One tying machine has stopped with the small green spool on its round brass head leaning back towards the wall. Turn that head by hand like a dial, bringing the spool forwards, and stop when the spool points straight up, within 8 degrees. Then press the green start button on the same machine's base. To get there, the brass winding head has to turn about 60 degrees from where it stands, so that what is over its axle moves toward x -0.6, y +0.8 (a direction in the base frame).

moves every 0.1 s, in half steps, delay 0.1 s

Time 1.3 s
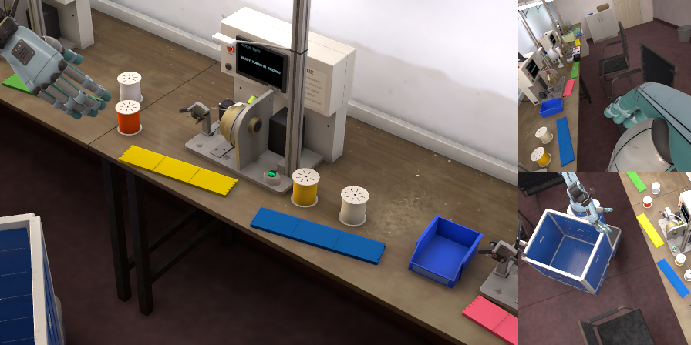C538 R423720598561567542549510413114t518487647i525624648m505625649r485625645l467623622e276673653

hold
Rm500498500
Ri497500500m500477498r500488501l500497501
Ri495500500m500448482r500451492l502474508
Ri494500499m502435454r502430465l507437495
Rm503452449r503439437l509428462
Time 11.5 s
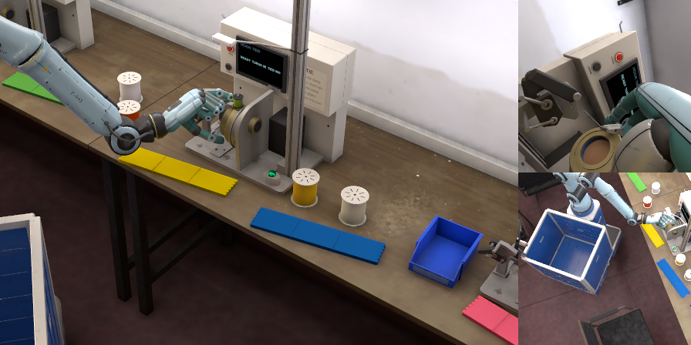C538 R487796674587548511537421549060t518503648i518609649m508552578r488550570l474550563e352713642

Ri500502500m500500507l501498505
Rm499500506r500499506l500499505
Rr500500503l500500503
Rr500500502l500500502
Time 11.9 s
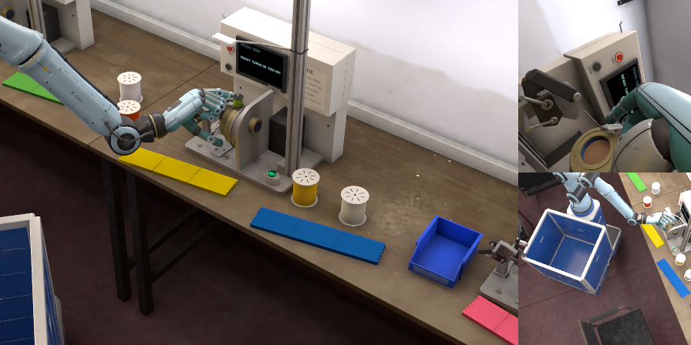C538 R487796674587548511537421549067t518498648i518613649m507552587r488548577l474547569e352713642

R494494501m500500501
R487486505
R473474508
R461464510
R449456500
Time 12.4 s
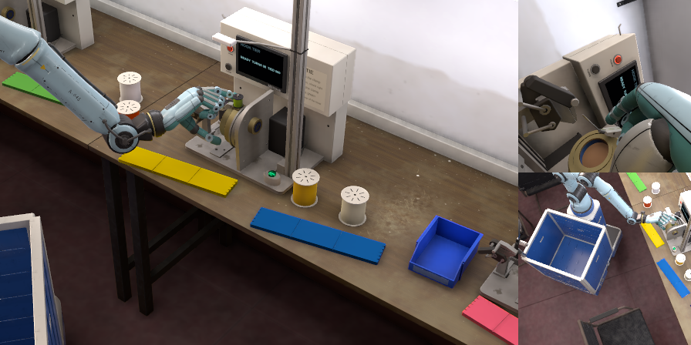C538 R485794675587548511537421549067t518498648i518613649m507552588r488548578l474547570e350711642

R441454484
R442456467
R448462458
R456470458
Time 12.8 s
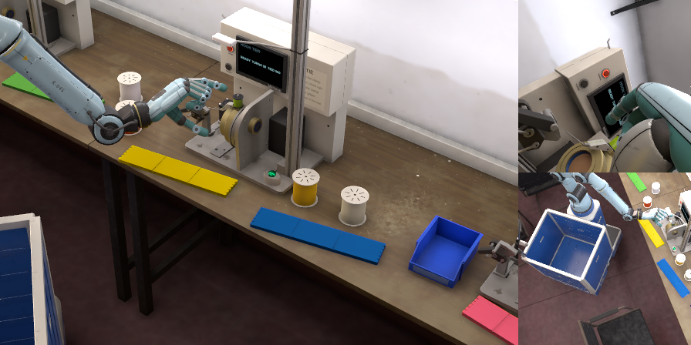C538 R477788673587548511537421549067t518498648i518613649m507552588r488548578l474547570e341706641

R466478464
R476486474
hold
R494496493
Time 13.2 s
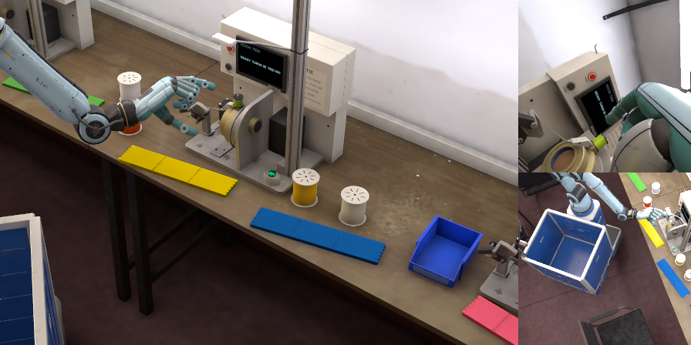C538 R471783667587548511537421549067t518498648i518613649m507552588r488548578l474547570e334703639

hold
hold
hold
R500500500i500501500
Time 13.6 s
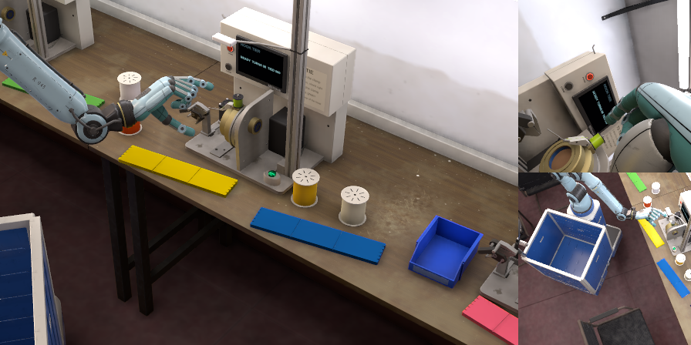C538 R470783667587548511537421549067t518498648i518613649m507552588r488548578l474547570e333702639

Rt520510502i501510498m500500506r500499502
Rt554542494i505528490m498512538r500497518l501499507
Rt568574474i509542480m497564561r496528556l496509536
Rt545595451i511546469m498616535r492589557l485549553
Rt499589446i510531476m500617494r491625516l473589529
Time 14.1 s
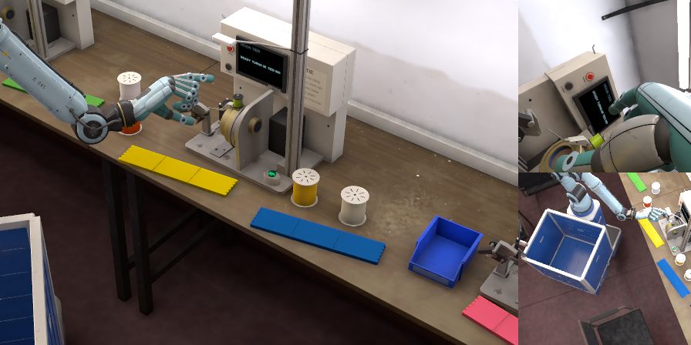C538 R470783667587548511537421549051t570533644i522639640m505564628r488546601l477546582e333702639

Rl480585499
Rt481524485i502502497m501514490r500535484l492544488
Rt494501501i496487513m500491507r501502498l500514491
Rt495486510i489453532m499445525r502468519l501494505
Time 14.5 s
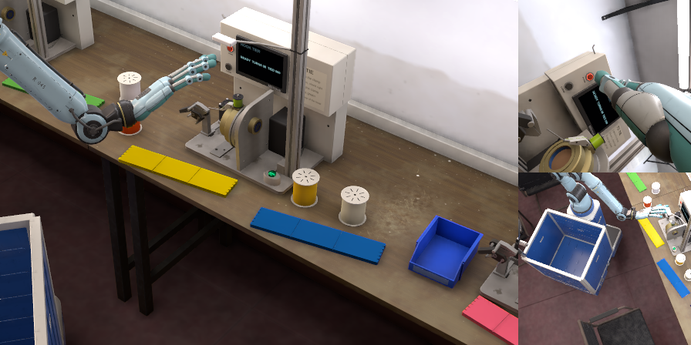C538 R470783667587548511537421549036t572620590i532670617m505679625r479668621l451637610e333702639

Rt487469515i489415534m500396501r504419513l508456514
Rt473454510i494407519m502391458r507390473l519416492
Rt461446495i498438503m503431445r507416442l520420459
Rt470462495i501466495r504463446l508453451
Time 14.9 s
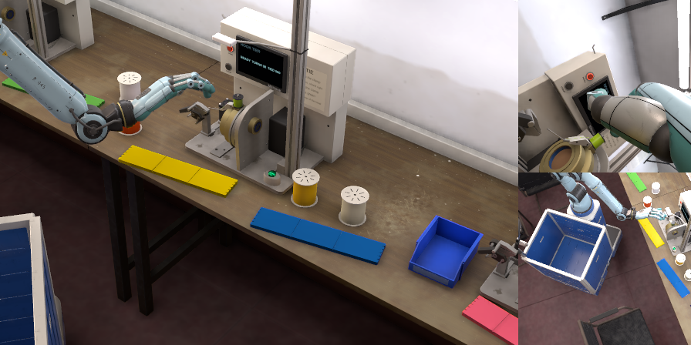C538 R470783667587548511537421549000t557593605i520591654m505573633r484584637l465592624e333702639

Rt481478493i500488497m501496489l506489467
Rt493496496i501492498m500499493r500499492l504500489
R502500498t498498498i500498499m500500494r500500495l501501495
R509506486502500502500t499498498i500498499r500501496
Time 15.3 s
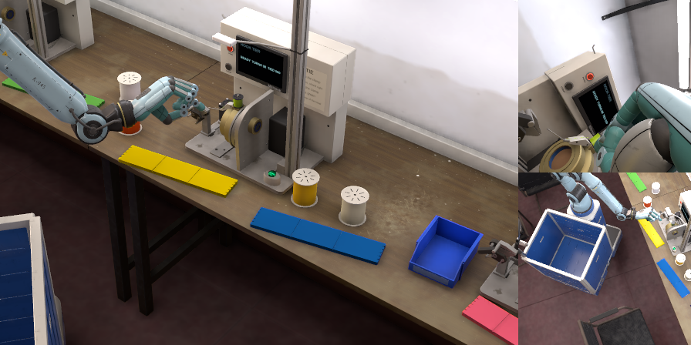C538 R470783667587548511537421549000t527555598i520560649m507552594r488547583l473545574e333702639

R520512469505498505500
R536524447506498509500i500498500
R548532429509496512500i500498499
R564540415512496516500i500498500
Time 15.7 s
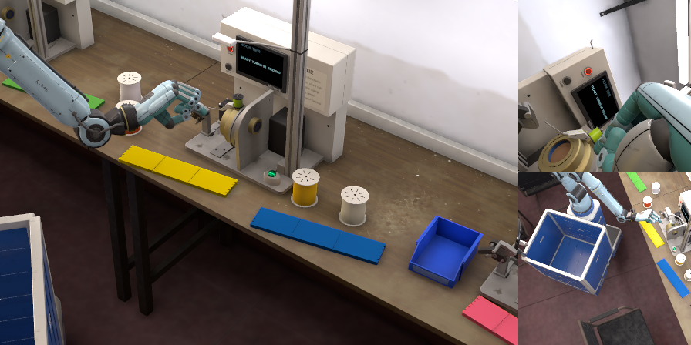C538 R473785663586549513538421548000t525553595i520557648m507552589r488548578l473546571e336703637

R577544408512494518500i500500501
R593546415512494518500
R606544429512494518500
R618540449514494518500
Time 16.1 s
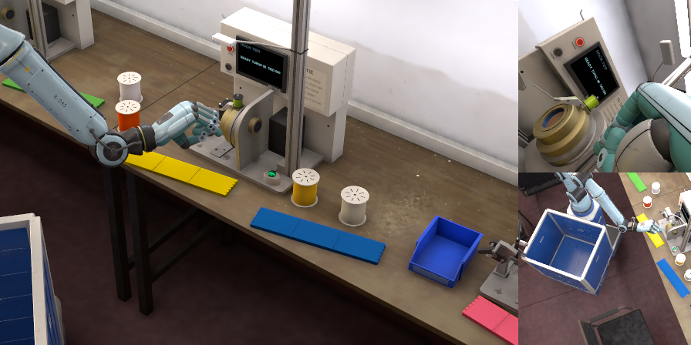C538 R482790652582555518543422545000t525553595i520557648m507552589r488548578l473546571e348706632

R626538467512496518500
R625540484512496516500
R618548496509498514500
R589560506508498509500
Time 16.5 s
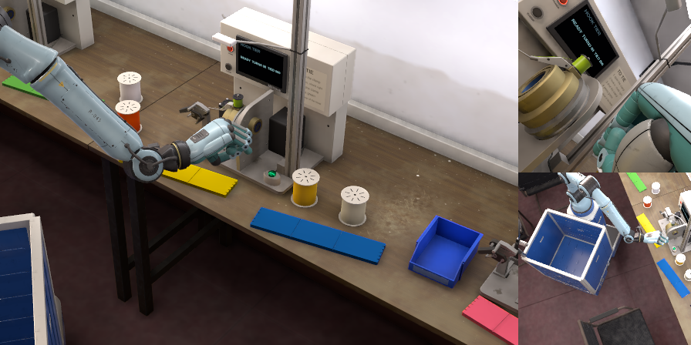C538 R502798644574562525550424541000t525552595i521556648m507552589r488548578l473546571e366713627

R560568512
R531562512502500502500
R514550509
R505536505
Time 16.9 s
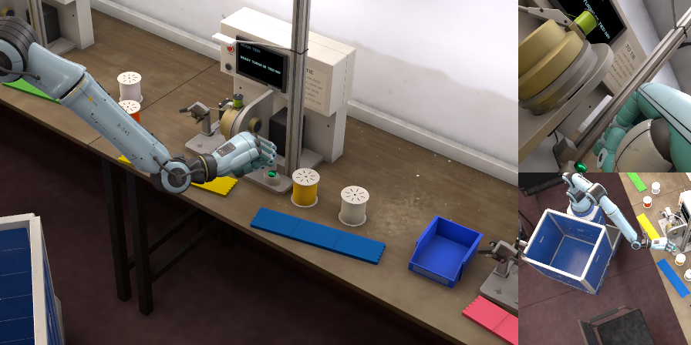C538 R513806645571564528553425539000t525552595i521556648m507552589r488548578l473546571e378722626

R503530504
R500524502
R500524500
R500522500i500501500
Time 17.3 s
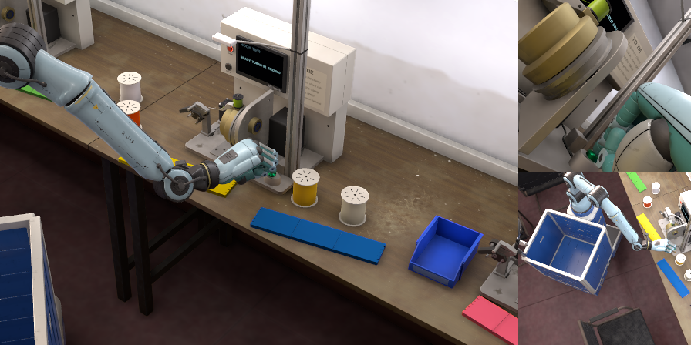C538 R515812646571564528553424539000t525552595i521556648m507552589r488548578l473546571e380725626

Ri500501500e500516500
hold
Ri499502501
Ri499503501
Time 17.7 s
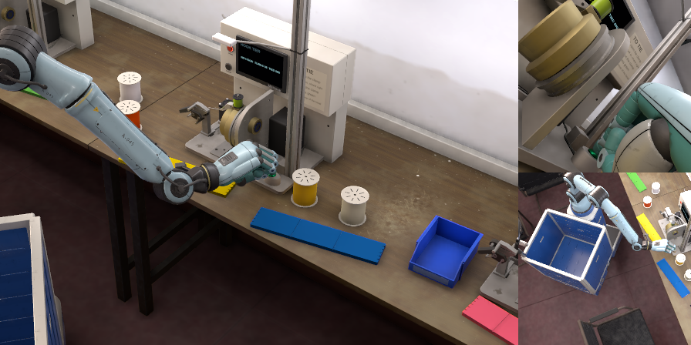C538 R514813646572564528552424539000t525552595i521557648m507552589r488548578l473546571e380727626

R500514502
R500510502i500501500
R500496502i500499500
R500478500
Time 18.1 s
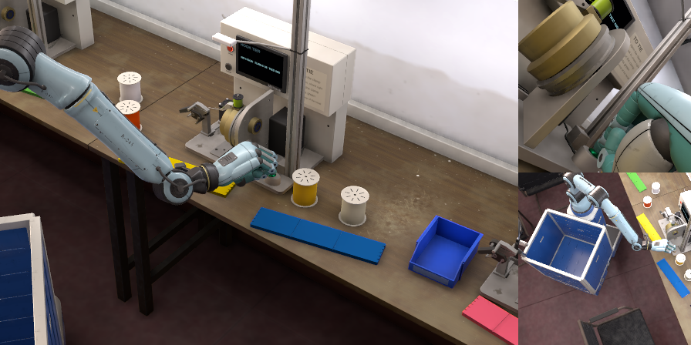C538 R514813646572564528552424539000t525552595i520558649m507552589r488548578l473546571e380727626

R494454493
R487432484
R471416469i500499500
R458416458
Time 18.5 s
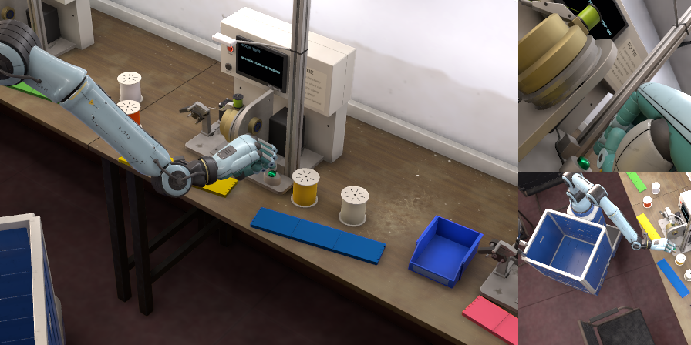C538 R513807644571564528553424539000t525552595i520558648m507552589r488548578l473546571e377723626

R453422451
R453430453
R461444459
R469456470
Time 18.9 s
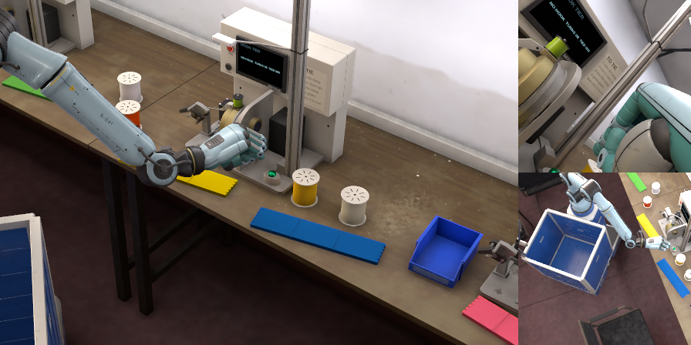C538 R506795637572564528553424539000t525552595i521556648m507552589r488548578l473546571e369714624

R482474481
R490486490
hold
hold
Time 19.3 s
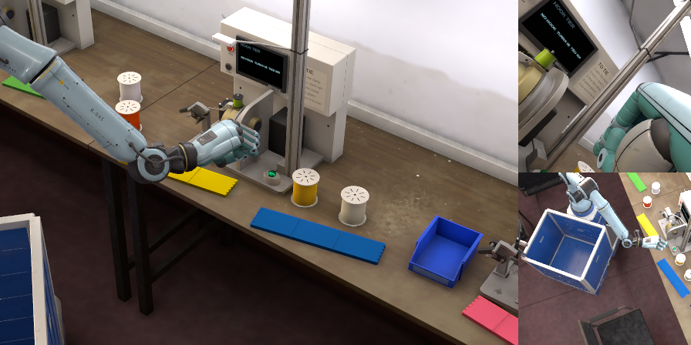C538 R503791634571564528553425539000t525552595i521556648m507552589r488548578l473546571e364710623

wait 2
Rt500500503i499505502m500500501
Rt499498521i499516504m500501513r500498506l500499501
Rt496479546i500537506m498513538r499502531l501497517
Rt494452549i501558500m497548555r498526558l499512546
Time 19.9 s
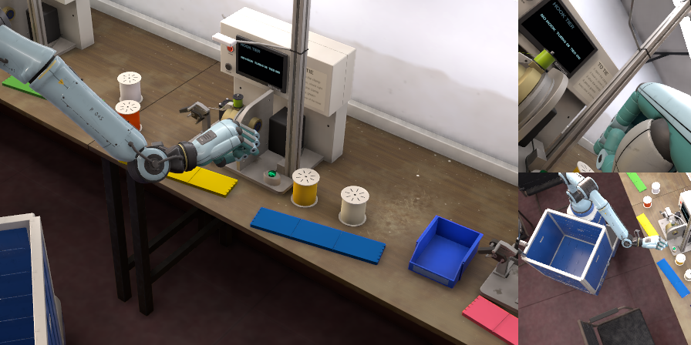C538 R503790634571564528553425539000t525552597i520558649m507552589r488548579l473546571e364710623

Rt494439530i504545498m498563546r497569558l494550556
Rt497457509i505530496m500552522r498569535l492577534
Rt499478498i504513497m501527503r499547509l496560508
Rt500491498m500515499r500521498l499532493
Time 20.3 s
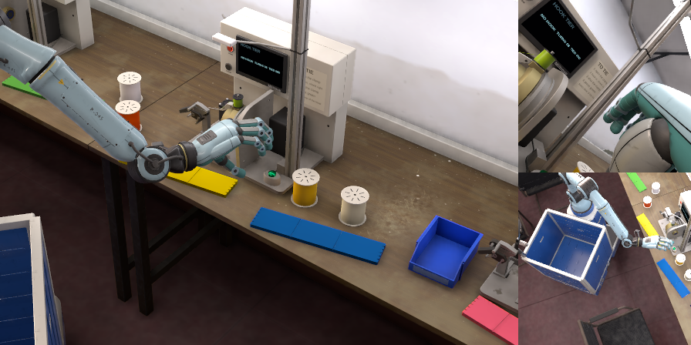C538 R503790634571564528553425539100t518496649i523617650m505610650r485603646l469589631e364710623

Rr500510499l500511495
hold
Ri500501500
hold
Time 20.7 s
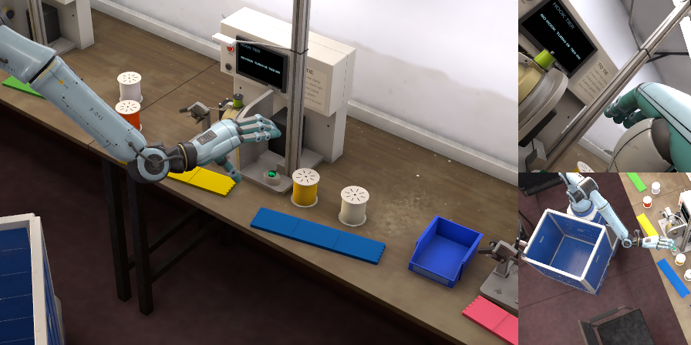C538 R503790634571564528553425539114t518487647i525624649m505625649r485625645l467623623e364710623

hold
hold
hold
hold
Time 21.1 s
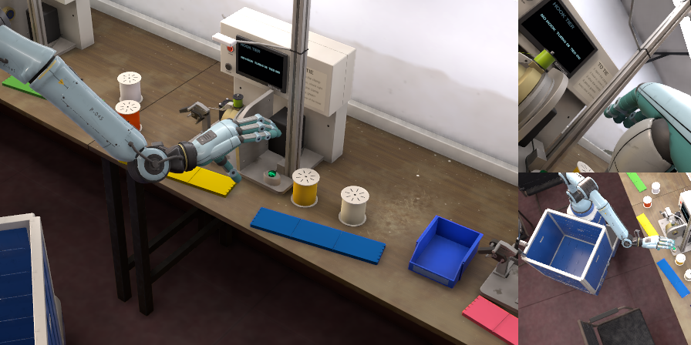C538 R503790634571564528553425539114t518487647i525623649m505625649r485625645l467623622e364710623

hold
hold
hold
hold
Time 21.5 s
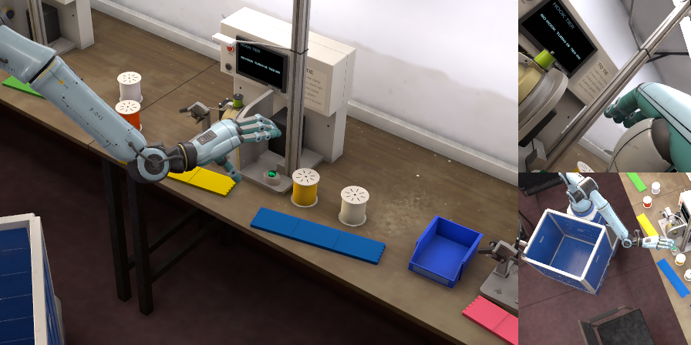C538 R503790634571564528553425539114t518487647i525623649m505625649r485625645l467623622e364710623

done
